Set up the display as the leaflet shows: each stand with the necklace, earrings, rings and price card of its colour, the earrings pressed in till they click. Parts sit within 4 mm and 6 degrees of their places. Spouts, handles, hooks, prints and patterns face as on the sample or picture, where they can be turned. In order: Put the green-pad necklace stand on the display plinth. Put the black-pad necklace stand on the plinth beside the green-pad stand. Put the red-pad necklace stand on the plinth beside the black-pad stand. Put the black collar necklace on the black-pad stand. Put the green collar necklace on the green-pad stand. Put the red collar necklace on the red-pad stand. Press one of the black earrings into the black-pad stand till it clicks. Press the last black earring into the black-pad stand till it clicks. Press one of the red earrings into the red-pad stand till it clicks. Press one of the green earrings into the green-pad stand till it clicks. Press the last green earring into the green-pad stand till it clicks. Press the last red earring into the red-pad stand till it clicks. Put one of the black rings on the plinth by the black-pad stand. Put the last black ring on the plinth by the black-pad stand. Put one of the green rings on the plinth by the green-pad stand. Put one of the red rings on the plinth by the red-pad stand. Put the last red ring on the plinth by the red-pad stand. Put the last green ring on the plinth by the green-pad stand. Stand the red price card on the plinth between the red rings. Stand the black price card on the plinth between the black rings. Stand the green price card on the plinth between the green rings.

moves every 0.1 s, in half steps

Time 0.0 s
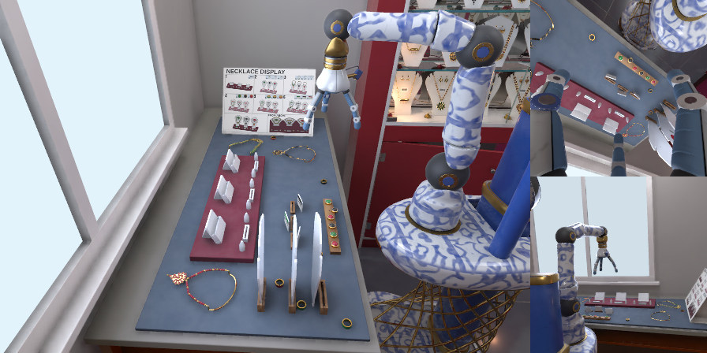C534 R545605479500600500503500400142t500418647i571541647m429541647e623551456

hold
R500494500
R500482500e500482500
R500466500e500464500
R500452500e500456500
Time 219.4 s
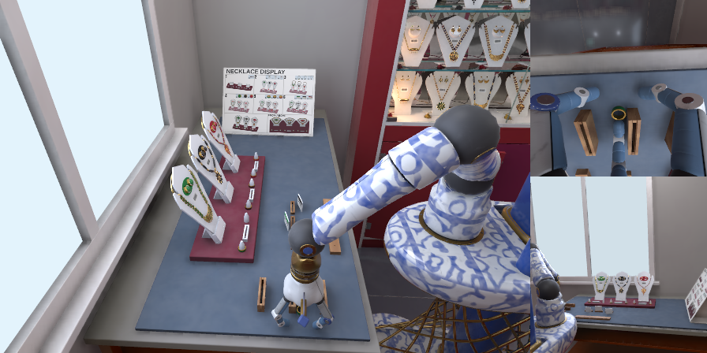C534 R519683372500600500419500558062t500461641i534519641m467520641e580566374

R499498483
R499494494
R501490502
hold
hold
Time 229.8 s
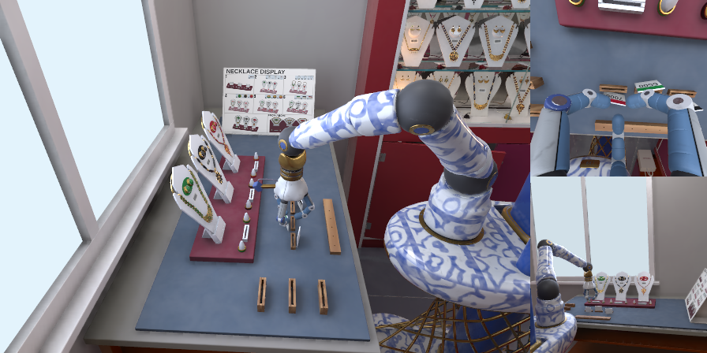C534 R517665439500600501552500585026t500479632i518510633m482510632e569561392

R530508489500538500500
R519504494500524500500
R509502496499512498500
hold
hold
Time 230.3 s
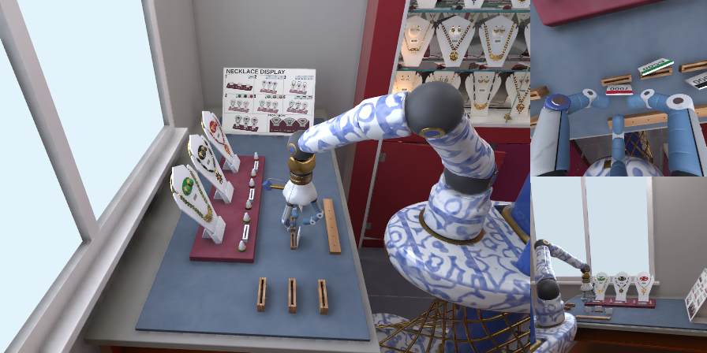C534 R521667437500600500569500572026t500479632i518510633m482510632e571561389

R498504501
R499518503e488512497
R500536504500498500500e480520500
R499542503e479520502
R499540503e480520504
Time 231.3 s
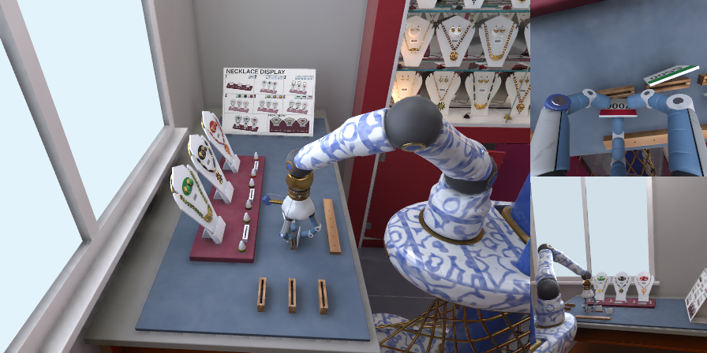C534 R521680438500600500568499573026t500479632i518510633m482510632e565568390

hold
hold
Rt500503500i497499500m502499500
Rt500505500i496498500m504498500
Ri496497500
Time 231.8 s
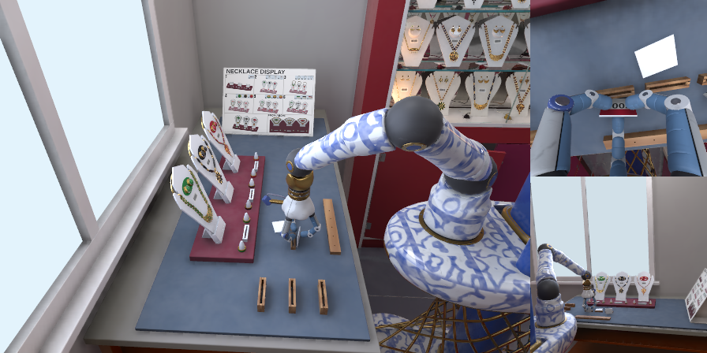C534 R521680438500600500568500573020t500483632i516509633m484509632e565568390

Rt500504500i496497500m504498500
Rt500503500i496497500m504498500
Rt500504501i495498500m504498501
Rt500504500i495498499m504498500
Rt500504500i495497500m504498500
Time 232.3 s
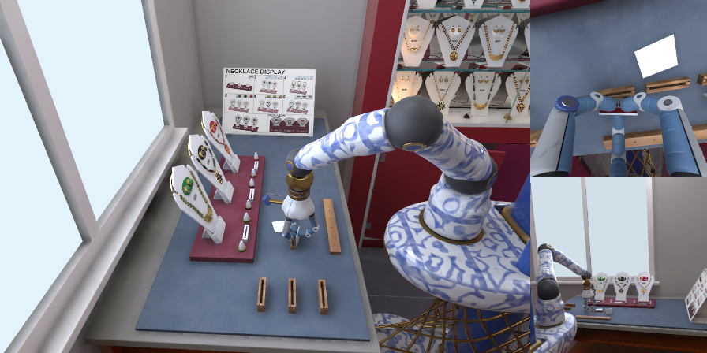C534 R521680438500600500568500573007t500488633i509506633m489506633e565568390

Rt500505500i496497500m505498500
Rt500505500i501500500m500500499
Rt500505499i501501499m500500499
Rt500502498i496499498m504498498
Rt500503497i491495495m509494495
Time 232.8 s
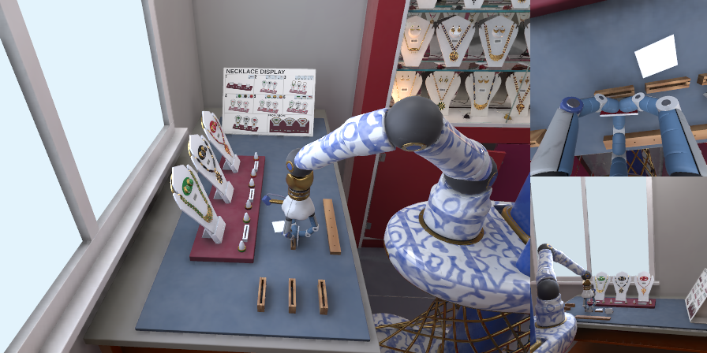C534 R521680438500600500568500573003t500492633i508504633m490506633e565568390

Rt500506495i488493492m512492491
Rt500507494m512493491
Ri489495492
hold
hold
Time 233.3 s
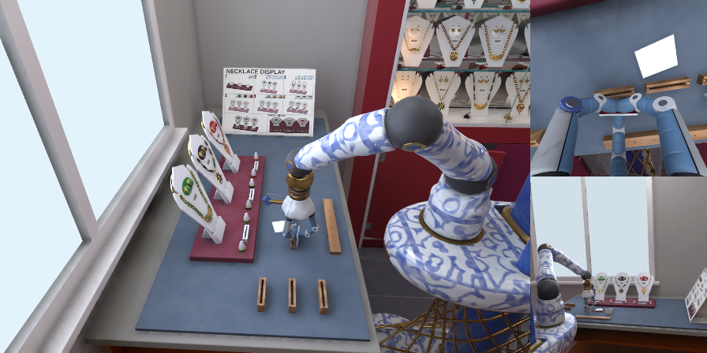C534 R521680438500600500568500573001t500492632i506502632m491506633e565568390

R500486500
R501470502500498500500
R500452504498492501500
R498442512500484500500
R494446527500466500500
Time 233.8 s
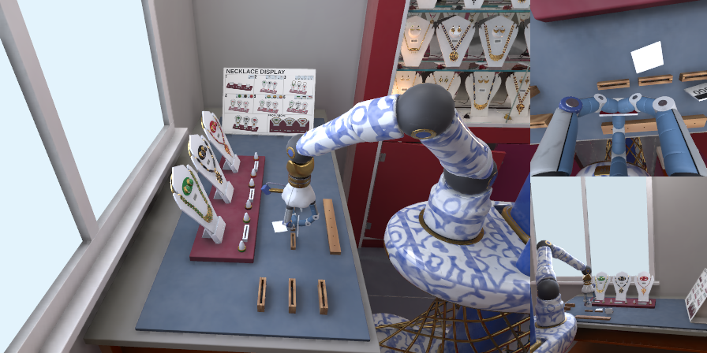C534 R521669440500600500561500579001t500492632i506502632m491506633e569563391

R489458541500446500500e502478534
R488470549500436500500
R488478549500434500500
R487488551500434500500
R486496554500434500500
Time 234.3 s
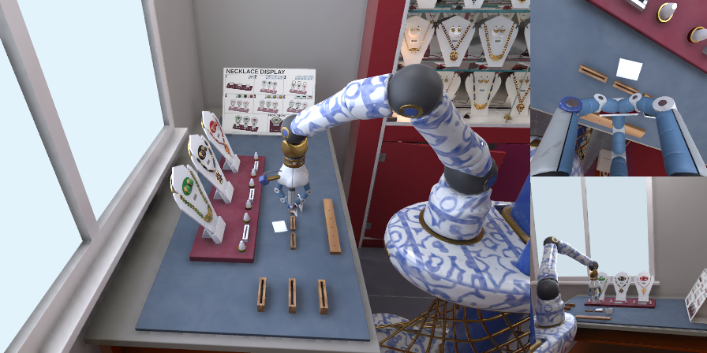C534 R517663453500600500506500600001t500492632i506502632m491506633e567558403

R488500553500434500500
R487500551501434502500
R487498551501434502500e486504543
R487498551500434500500
R487500551500434500500
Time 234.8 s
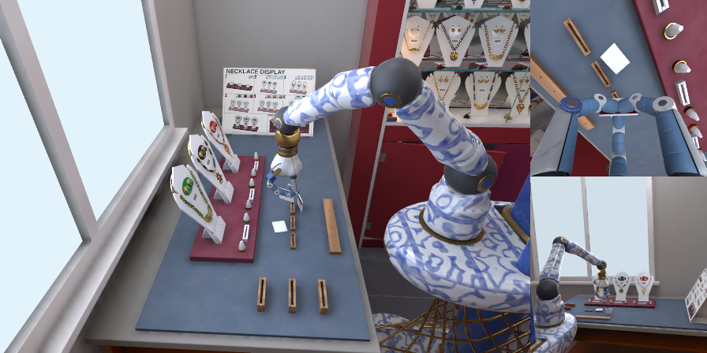C534 R514663467500600500447500585001t500492632i506502632m491506633e563558416

R488500553501434502500
R488500553501434502500
R487498551500434500500
R487500551500434500500
R487500551501434502500
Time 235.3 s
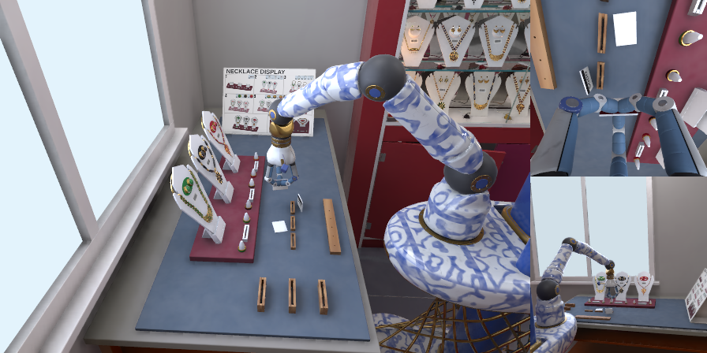C534 R510663481500600499407500537001t500492632i506502632m491506633e561560430

R487498551501434502500
R487498551501434502500e492516543
R488500553500434500500
R487500551502434499500
R487500551501434502500
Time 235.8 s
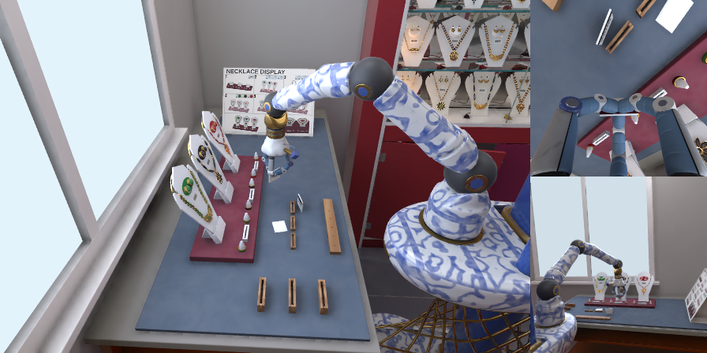C534 R506663495500600500403500476001t500492632i506502632m491506633e559564442

R489502550501434502500
R487502551501434502500
R488504549501436502500
R488504544500440500500
R491504539500448500500
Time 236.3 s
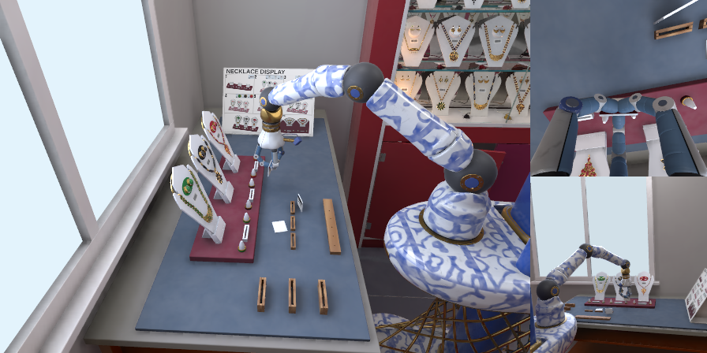C534 R503663508500600499433499426001t500492632i506502632m491506633e559571456

R493504529501462502500
R495502519501474502500
R498502510502486499500
hold
hold
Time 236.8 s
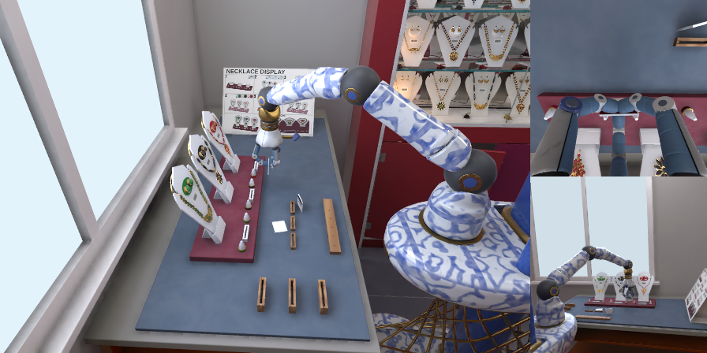C534 R502664512500600500446500416001t500492632i506502632m491506633e559574460

hold
B502496500
B509486499
B518473498
R497502503498500501500 B525464498
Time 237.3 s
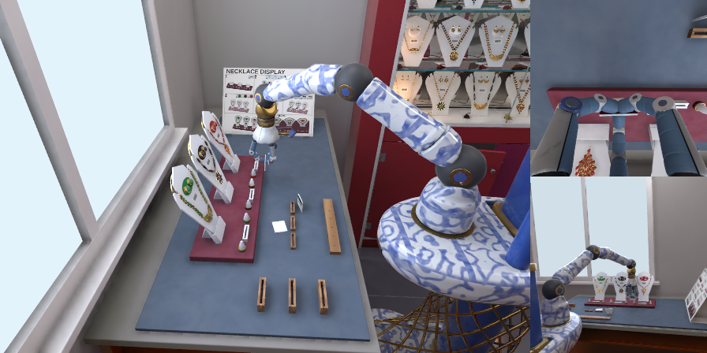C534 R498664520500600500445500416001t500492632i506502632m491506633e556574466

R499502503 B526461498
B524464498
B517474499
B508488500
hold
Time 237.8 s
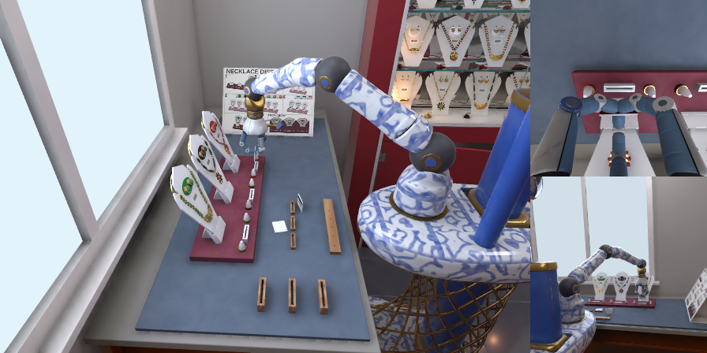C534 R490665535500600499445499416001t500492632i506502632m491506633e547574483

hold
hold
hold
hold
hold
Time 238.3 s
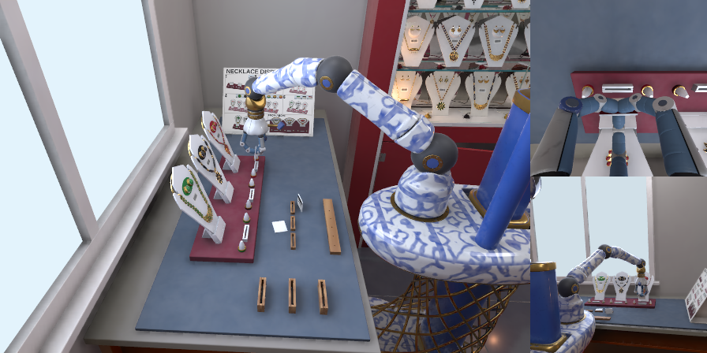C534 R490664535499600500445499416001t500492632i506502632m491506633e547574482

hold
R501514502498502496500
R501528502499504494500
R499532503499504494500
R498528501500502496500
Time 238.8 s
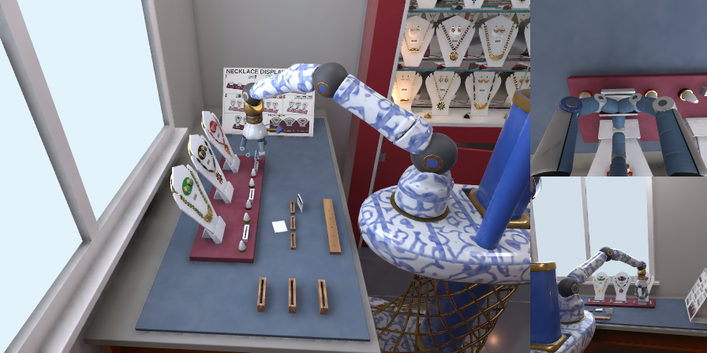C534 R490670535503600499443501418001t500492632i506502632m491506633e545578484

R501524502
R500520500
R500512500
hold
hold
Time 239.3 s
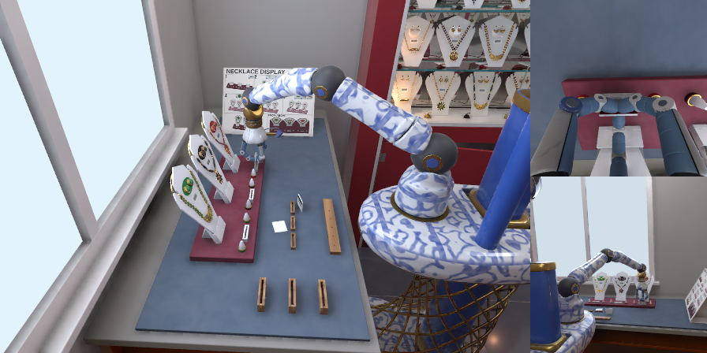C534 R490673535504600499443501418001t500492632i506502632m491506633e544581484

hold
R500506500
R500512500
R500510500
hold
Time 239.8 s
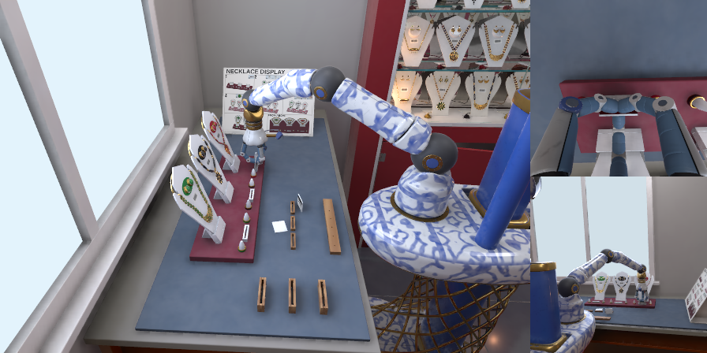C534 R490675535504600499443501418001t500492632i506502632m491506633e543581484

hold
Rt500504497i495498496m506496496
R500498500t500500499i499500500m501500500
Rt500499500i501500500m499501500
Rt500498500i501501500m499501500
Rt500498500i502501500m498501500
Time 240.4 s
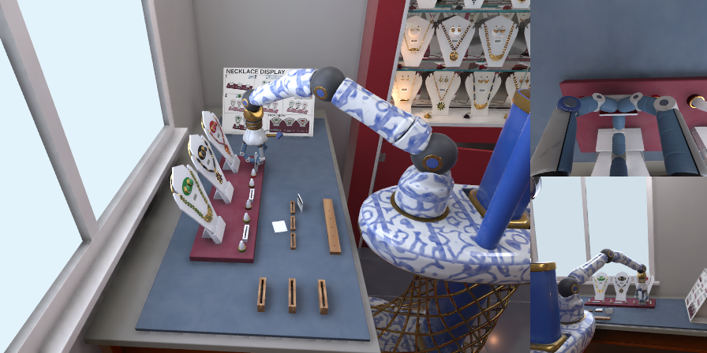C534 R490675535504600499443501418005t500490633i508503632m489507633e543581484

Rt500498500i502502500m498501500
Rt500492500i508506500m493504499
R500496500t500490500i510507500m492504499
R500480500m495503500
R501460497500502500500m498501500
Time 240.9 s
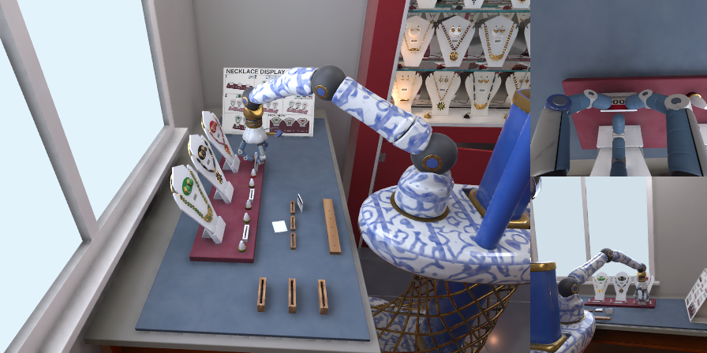C534 R490672535504600499443501418025t500480633i517509632m482511633e544580484

R507450490500514500500
R514452481500530500500
R521472467502546499500
R525492458502560499500
R528500455502566499500
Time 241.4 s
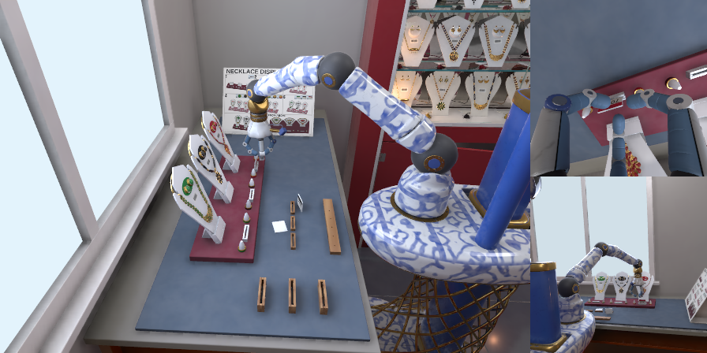C534 R495664527503600499416502446026t500479633i518510632m482511633e547570477

R530502454502566499500e503470451
R528502453502564499500
R528502453502564499500
R528502455500566500500
R528502455500566500500
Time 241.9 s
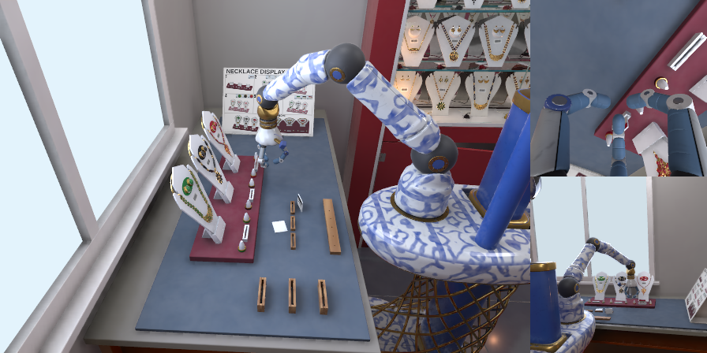C534 R503665515502600499400502505026t500479633i518510632m482511633e549562464

R528502455502566499500
R528500455502564499500
R530502454500564500500
R528502455500566500500e508486453
R528502455500566500500
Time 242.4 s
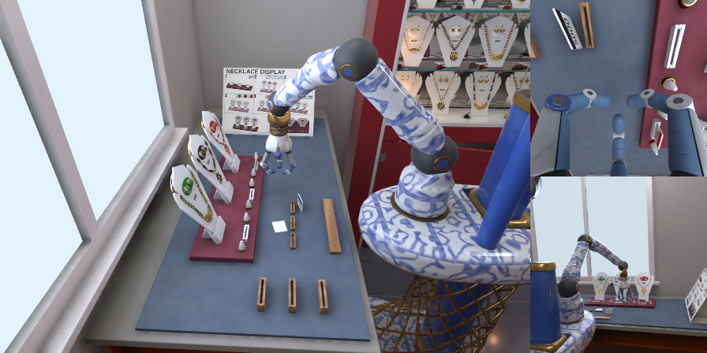C534 R511666503501600499421501562026t500479633i518510632m482511633e552556453

R527502453502564499500
R528502455501564497500
R528502455500566500500
R528502455500566500500
R528502455500566500500
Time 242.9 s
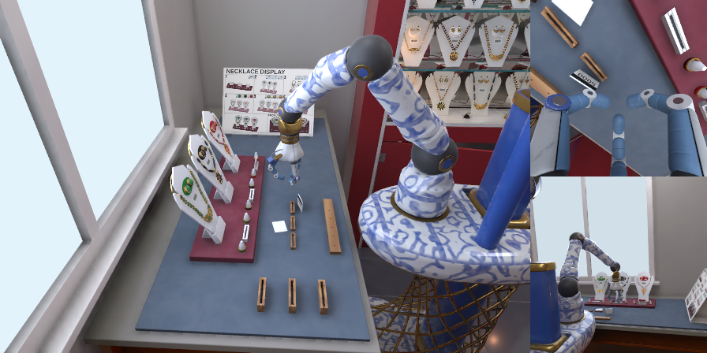C534 R519666490500600500471500596026t500479633i518510632m482511633e556553441

R528502453500566500500e514496452
R528502455500564500500
R525502458500558500500
R522502464500550500500
R517502475499538498500
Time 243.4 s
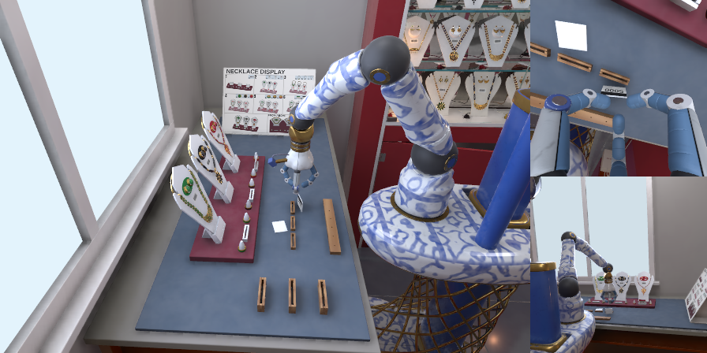C534 R525667480499600500525500597026t500479633i518510632m482511633e561551430

R512502484499526498500
R505500491500512500500
R501500497
hold
hold
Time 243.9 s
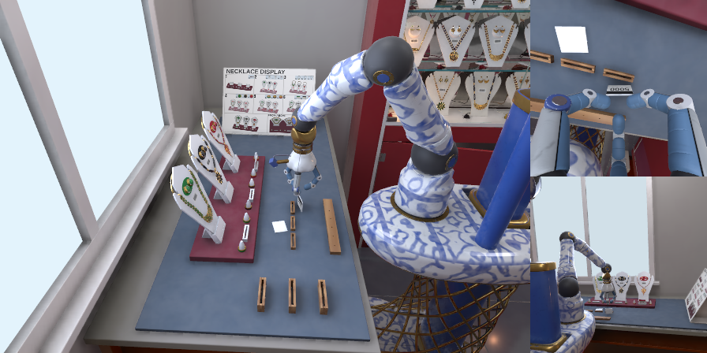C534 R526667478500600500533500595026t500479633i518510632m482511633e562551427

R499518503
R497536503
R497544503
R499542503
R501536502
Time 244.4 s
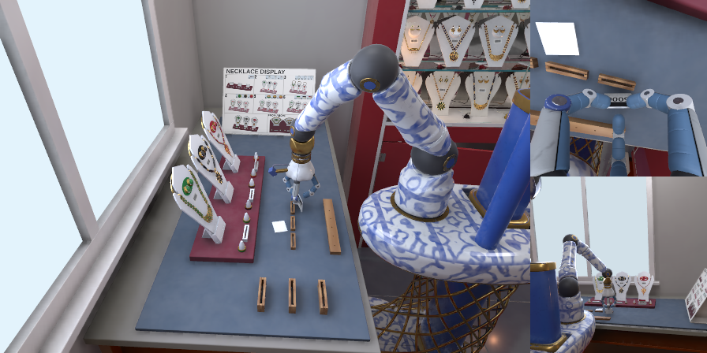C534 R526677479500600500532500595026t500479633i518510632m482511633e556555430

R500530500
R500518500
hold
hold
hold
Rt500506500i496498500m504497500
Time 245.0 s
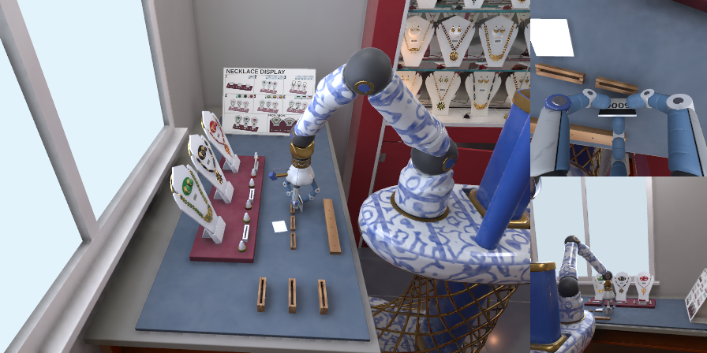C534 R526680479500600500532500595026t500479633i518510632m482511633e553557431

hold
Rt500505500i496498500m504498500
Rt500504500i496498500m505498500
Rt500504500i496498500m504498500
Rt500504500i496498500m504497500
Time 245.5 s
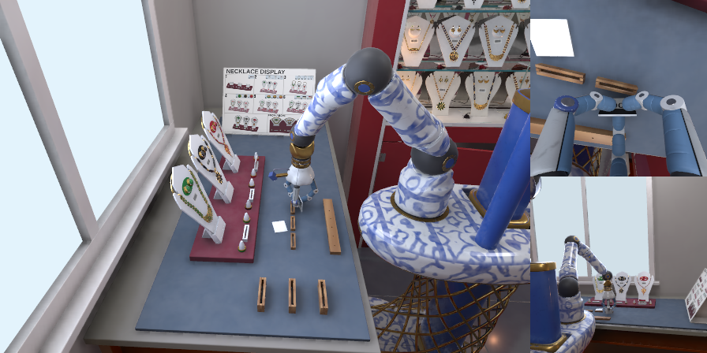C534 R526680479500600500532500595010t500488633i512507633m489507633e553557431

Rt500504500i496498500m504497500
Rt500504500i496498500m504497500
Rt500500499i496498500m500500499
Rt500499500i495497500m500500499
Ri495497499
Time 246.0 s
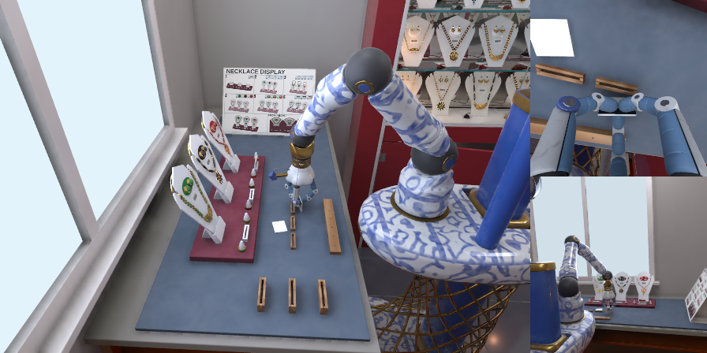C534 R526680479500600500532500595005t500489633i507504633m489506633e553557431

Rt500502499i498499498m504498498
Rt500505497i495498495m508496495
Rt500508495i491496492m511494492
Rt500508495i490495492m511494492
Rt500507495m511494492
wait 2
